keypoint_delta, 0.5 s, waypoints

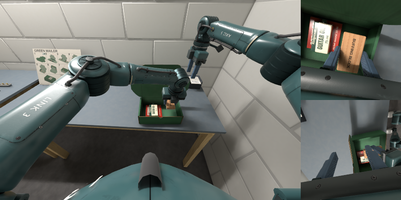R 222 257 506, -6 100 -1, 1 -1 -100, 65. L 114 399 417, -1 95 31, 100 1 0, 48. Base. Head 0 42. Camera 510, 0 67 74, 100 0 0

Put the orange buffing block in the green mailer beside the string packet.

R493498505502499502498501502 L500500500495499500504499500 B500500500
